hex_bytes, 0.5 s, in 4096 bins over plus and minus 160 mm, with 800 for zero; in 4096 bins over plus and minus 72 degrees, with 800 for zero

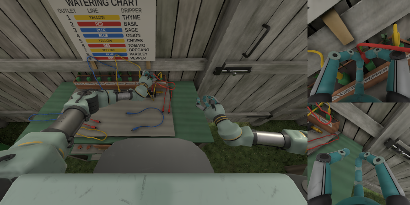R 297 471 382, -10 22 97, 99 1 10, 17, tips 0 -34 147, 8 4 147, -6 3 146. L -38 501 647, 20 15 97, 98 -3 -19, 8, tips 0 25 131, 6 2 131, -4 1 131. Base. Head 0 53. Camera 632, 0 80 60, 100 0 0

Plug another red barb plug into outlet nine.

800800800800800800E2A8008008008008008008008008008488017F1800800800DC2800800800800800800800800800800800800800800
